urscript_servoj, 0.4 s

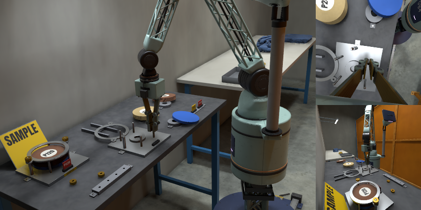R joints -20 24 133 0 24 -46, 530 182 922, 0 0 -100, -91 42 0, 9. Torso joints 66. Base. Camera 256 1657 1619, 15 -92 -36, -99 -14 -6
servoj([-0.3471, 0.4119, 2.3129, 0.0071, 0.4183, -0.7943])
rq_move(243)
set_torso([0.066])
set_base([0.000, 0.000, 0.0000])

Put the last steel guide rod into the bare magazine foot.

rq_move(228)
set_base([0.000, 0.000, -0.0001])
